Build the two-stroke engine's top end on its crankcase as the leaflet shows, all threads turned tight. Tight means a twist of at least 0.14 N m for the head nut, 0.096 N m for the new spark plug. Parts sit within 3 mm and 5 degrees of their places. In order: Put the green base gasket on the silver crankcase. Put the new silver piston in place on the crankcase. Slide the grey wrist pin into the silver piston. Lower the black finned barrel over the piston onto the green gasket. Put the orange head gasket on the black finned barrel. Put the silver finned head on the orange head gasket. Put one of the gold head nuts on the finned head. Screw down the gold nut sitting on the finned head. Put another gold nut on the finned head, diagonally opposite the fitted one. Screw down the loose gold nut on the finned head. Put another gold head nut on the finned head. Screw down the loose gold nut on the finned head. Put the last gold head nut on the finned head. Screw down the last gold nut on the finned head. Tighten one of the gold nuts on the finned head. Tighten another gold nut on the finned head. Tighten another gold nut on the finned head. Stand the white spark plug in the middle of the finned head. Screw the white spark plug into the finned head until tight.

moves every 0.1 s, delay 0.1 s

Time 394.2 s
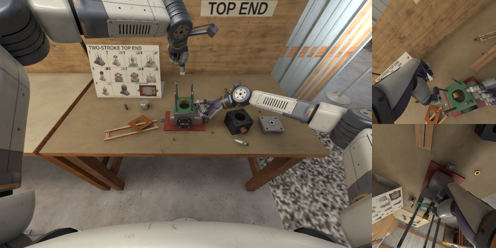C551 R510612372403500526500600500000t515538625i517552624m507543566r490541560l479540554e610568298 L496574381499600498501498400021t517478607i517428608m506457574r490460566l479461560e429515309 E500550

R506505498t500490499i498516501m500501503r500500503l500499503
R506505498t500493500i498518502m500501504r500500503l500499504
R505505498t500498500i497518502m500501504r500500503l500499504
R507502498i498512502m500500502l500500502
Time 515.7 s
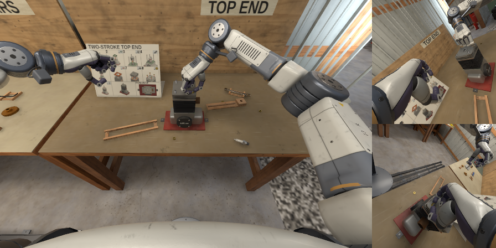C551 R506588363500600500408500461002t518534606i519558608m507544567r490540560l479539554e579555317 L429569362536587535439550439020t517478606i517429608m506457574r490460566l479461559e362550259 E500550

R501500500500505500500m500500497r500501498l500501498
R502501500500526499500
R502501501500546499500e541497485
R503501500500553500500m500501499r499501499l500501499
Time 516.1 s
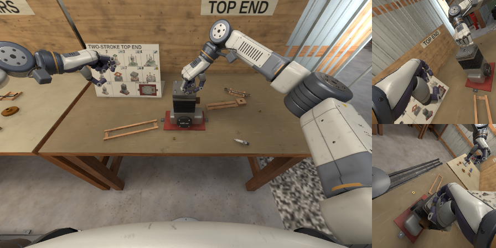C551 R506588363501600500401501483002t518534606i520558608m507544564r491541557l479540552e587555314 L429569362536586535439550439020t517478606i517429608m506457574r490460566l479461559e362550259 E500550

R503501500501552501500
R502501500501549501500
R502501500500547501500m500501499r500502499l500501500
R502501499500547500500
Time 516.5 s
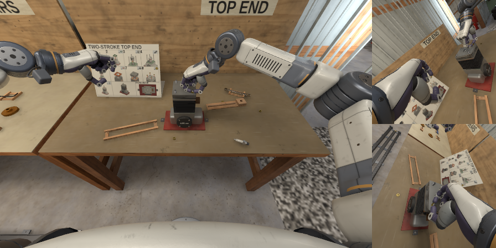C551 R506588363501600500411500545002t518535605i520558608m507544563r490541557l478541551e596551310 L429569362536586535439550439020t517478606i517429608m506457574r490460566l479461559e362550259 E500550

R502501499500548500500
R502501499500549500500
R502501499500553500500
R502501498500557499500
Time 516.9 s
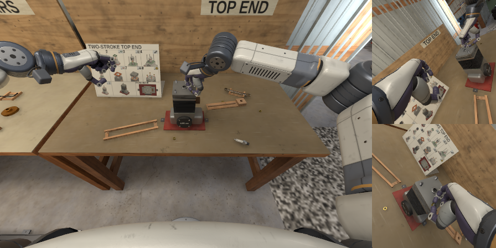C551 R507588363500600500466500594002t518535605i520558608m507545562r490543556l478542551e592544311 L429569362536587535439550439020t517478606i517429608m506457574r490460566l479461559e362550259 E500550

R501501498500560499500
R501501498500561499500e448493516
R500501498500560499500e446480511
R500501498500560499500e443463504
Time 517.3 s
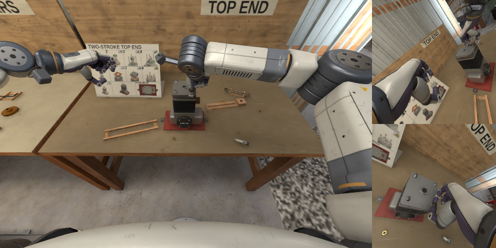C551 R507588363499600500548501588002t518535605i520558608m507545562r490543556l478542551e573540317 L429569362536587535439550439020t517478606i517429608m506457574r490460566l479461559e362550259 E500550

R500501498500560499500e441456497
R500500498500561499500e440464493
R500499499500560499500
R500500499500560500500e455507499
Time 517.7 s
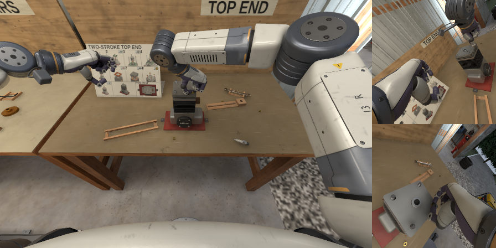C551 R507588362500600500598500522002t518534606i520558608m507545562r490543556l478542551e550528316 L429569362536587535439550439020t517478606i517429608m506457574r490460566l479461559e362550259 E500550

R500501500500553500500e459504496
R500500500500545500500e462496492
R500500500500540500500e465498491
R500500500501529500500t500503499i500496498e475499493
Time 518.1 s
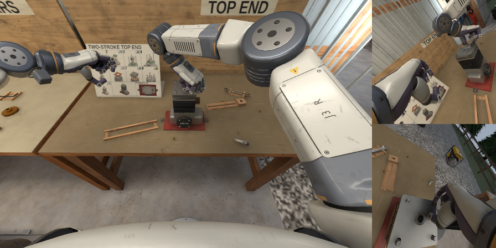C551 R506589362500600499588499452003t518534606i520558608m507545562r490543556l478542551e534528313 L429569362536587535439550439020t517478606i517429608m506457574r490460566l479461559e362550259 E500550

R500499500501514500500t500499500i500501500
Rt500497500i500502500
Rt500495500i500505500
Rt500494501i499507500m500499503r500498502l500499502
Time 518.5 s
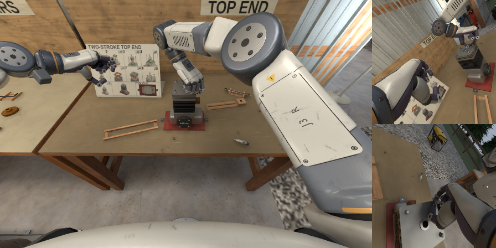C551 R506588362500600500577500436005t518532606i519559608m507545562r490543556l478542551e531528312 L429569362536587535439550439020t517478606i517429608m506457574r490460566l479461559e362550259 E500550

R500501501t500498500m500498507r500499504l500499503
Rm500498508r500497504l501498506
Ri499501500m499499507r500499505
R501499499500487500500m499500505r500500504l500500503e507492500
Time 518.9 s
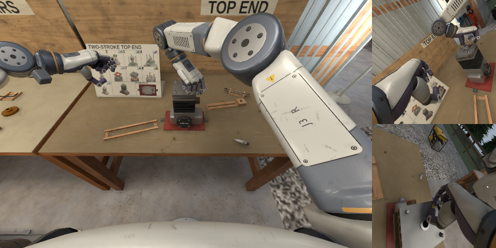C551 R506589362500600500577500436011t518529606i519565608m507543569r490541559l478540554e531529312 L429569362536587535439550439020t517478606i517429608m506457574r490460566l479461559e362550259 E500550

R502498499500465500500r500500504l500500502e521484502
R502497499499449500500r500500502l500500502e536485504
R501498500500444500500r500500502e544494507
R501499501501444500500r500500502
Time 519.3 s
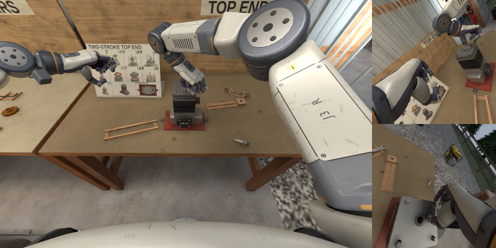C551 R507588362500600499598499482010t518529606i518565608m506543573r490540564l478540558e544524314 L429569362536586535439550439020t517478606i517429608m506457574r490460566l479461559e362550259 E500550

R501500502501444501500
R501499501500444500500m500500501l501499501
R501500500500444500500
R501500500500444500500
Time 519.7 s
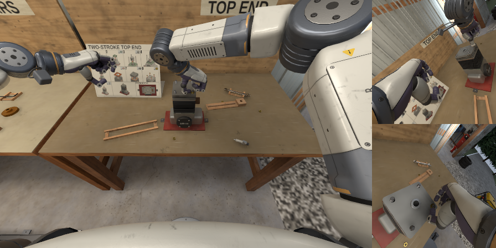C551 R507588363500600500581500559010t518529606i518565608m506543574r490540566l479539560e561518312 L429569362536586535439550439020t517478606i517429608m506457574r490460566l479461559e362550259 E500550

R501501501500444500500
R501501501500444500500
R500501501500444500500e550509489
R500501501500447500500
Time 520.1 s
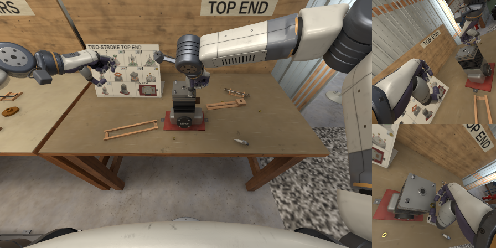C551 R507588363500600500515500599010t518529606i518565608m506543574r490540566l479539560e582520309 L429569362536587535439550439020t517478606i517429608m506457574r490460566l479461559e362550259 E500550

R500501501500449500500
R500503501499452501500
R500503502499455501500e523522496
R500503502499458501500t500501501i500498500
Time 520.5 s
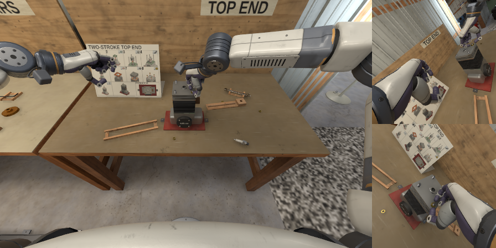C551 R506588363501600501453500588010t518529606i518565608m506543574r490540566l479539560e593526307 L429569362536586535439550439020t517478606i517429608m506457574r490460566l479461559e362550259 E500550

R500502502500469501500t499505501i500495500
R500502501500484501500i500494499
Rt500504500i501494500
Ri501495500
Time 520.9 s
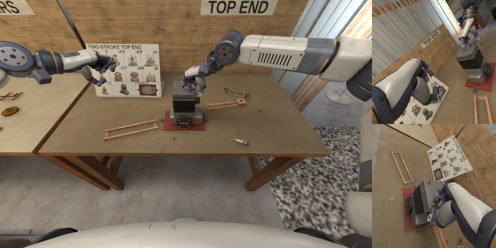C551 R506588363499600500420499559004t517533607i518561608m506543574r490540566l479539560e597534307 L429569362536587535439550439020t517478606i517429608m506457574r490460566l479461559e362550258 E500550

R500500500i500499500
Rt500497499i500499499
Rt500500498i500496497m500501499r500500499l500500499
Rt500504497i501493496m500500497r500500497l500500497
Rt501506497i502492496l501500497
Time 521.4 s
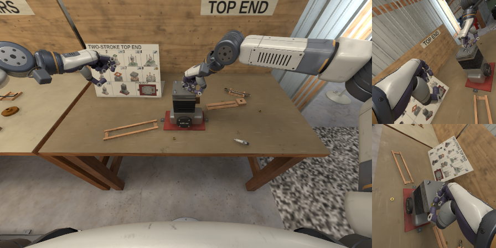C551 R506588363499600500420499560002t518534605i518559608m506543573r490540565l479539559e597534307 L429569362536587535439550439020t517478606i517429608m506457574r490460566l479461559e362550259 E500550

Rm500500497r500500497
Rt501506498i502492496m500500497r500500497l501501497
Rm500500497
Rm500500497r500500497l500500498
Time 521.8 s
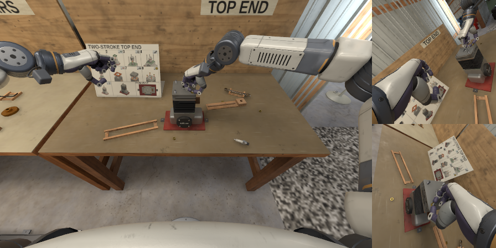C551 R506588364499600500420499560001t518535605i520558608m506543569r490540561l479540555e597534307 L429569362536587535439550439020t517478606i517429608m506457574r490460566l479461559e362550258 E500550

Ri500491496m500500497r500500497l500500498
hold
R500500499500504499500m500500497r500501497l500501498
R501501499500518499500
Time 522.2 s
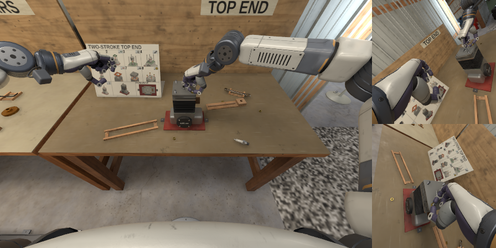C551 R506588364499600500420499560001t518535606i518558608m506543566r491540559l479540553e597534307 L429569362536587535439550439020t517478606i517429608m506457574r490460566l479461559e362550259 E500550

R501501499500532500500
R501501498500540500500m500501498r499501499l500501499
R501501498500544500500
R501501498500548500500
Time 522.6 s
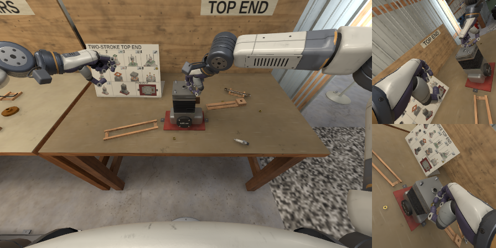C551 R507588363500600500454500589002t518535606i518558608m506544563r490541557l479541552e594527306 L429569362536587535439550439020t517478606i517429608m506457574r490460566l479461559e362550259 E500550

R501501498500551500500m500501499r500501499l500501499
R501501498500554499500e455486511
R500501498500556499500
R500500499500555499500e448495510
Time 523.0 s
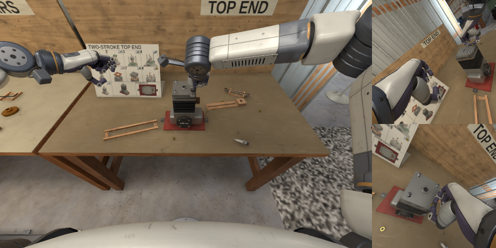C551 R507589363500600500524500597002t518534606i518558608m506545562r490542556l478542551e580521310 L429569362536587535439550439020t517478606i517429608m506457574r490460566l479461559e362550259 E500550

R500500499500555499500
R499500499500555499500
R499500499500555500500e454511507
R499500500500555500500
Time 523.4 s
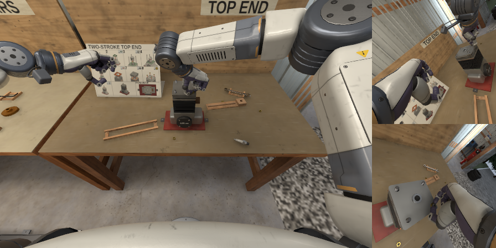C551 R507588362500600500585500552002t518534606i518558608m506545562r490542556l478542551e560521314 L429569362536587535439550439020t517478606i517429608m506457574r490460566l479461559e362550259 E500550

R499500500500555500500e463527508
R499501500500555500500e465521503
R500502500500553500500e461506497
R500501501500549499500t500505497i501494496r500501500e458497490
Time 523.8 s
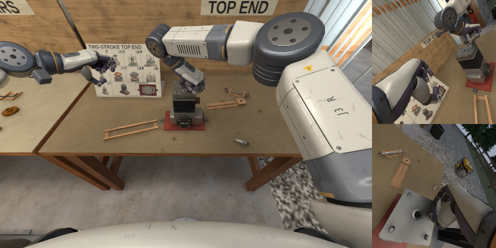C551 R506588362500600500595500469003t518534606i518557608m506545562r490542556l478542551e541529315 L429569362536587535439550439020t517478606i517429608m506457574r490460566l479461559e362550259 E500550

R500501501500532500500t500502499i500498499
R500501502501513501500t501499500i500501500r500499500e489500497
Rt501496501i499503500r500499500
Rt501495501i499505500
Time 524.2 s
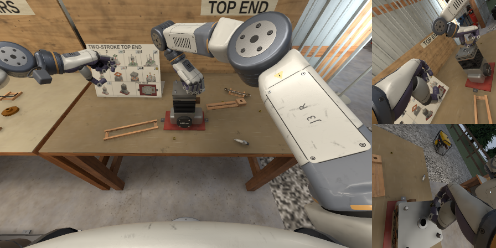C551 R506588362500600500582500443005t517532606i518559608m506545562r490542556l478542551e533528313 L429569362536587535439550439020t517478606i517429608m506457574r490460566l479461559e362550259 E500550

Rt501494500i499507500m500499505r500499502l500499501
R500500500t500498500m500499506r500499506l501498505
Ri500502500m500500506r500499505l500498504
Rt500501500m500500506l501498506
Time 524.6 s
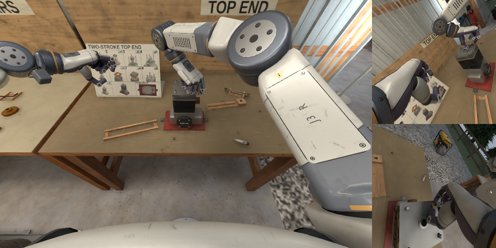C551 R506588362500600500582500443012t517528607i517565608m506544567r490541560l479540554e533528313 L429569362536587535439550439020t517478606i517429608m506457574r490460566l479461559e362550259 E500550

R500498500m500500505r500500502
R500496500m500499505r500500502l501500504
Rm500500502r500500502l500500502
Rm500500502r500500502
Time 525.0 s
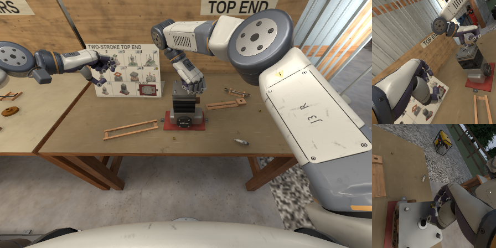C551 R506587362500600500582500443011t518528607i518565608m506544574r490541563l479539559e534527313 L429569362536587535439550439020t517478606i517429608m506457574r490460566l479461559e362550259 E500550

Rr500500502
Rr500500502
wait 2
R500499500500498500500
R500499499500494500500
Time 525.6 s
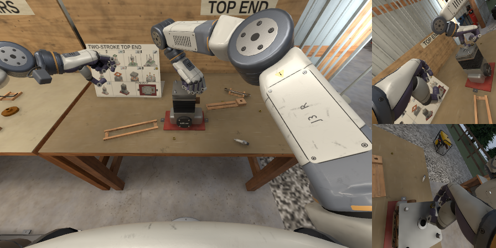C551 R506587362500600500583500443011t518529607i518565608m506544574r490541566l479539559e533527313 L429569362536587535439550439020t517478606i517429608m506457574r490460566l479461559e362550259 E500550

R500498498500488500500e508494501
R500497498500482500500e513494502
R501495498500477500500e518494503
R500494497500474500500e521495503
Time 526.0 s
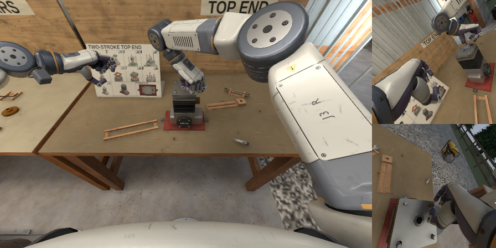C551 R506587361500600500592500461011t518529607i518565608m506544574r490541566l479539559e537526313 L429569362536587535439550439020t517478606i517429608m506457574r490460566l479461559e362550259 E500550

R500494497500472500500e523497503
R500494497500471500500e523498503
R500493497500471500500e521490499
R500492496500471500500e518483496
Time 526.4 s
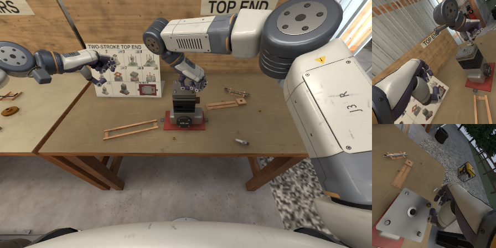C551 R506583360500600500600500505011t518529607i518565608m506544574r490541566l479539559e548523314 L429569362536587535439550439020t517478606i517429608m506457574r490460566l479461559e362550259 E500550

R500492495500471500500e518481494
R500492495500471500500
R500491495500471500500
R500491495500472500500
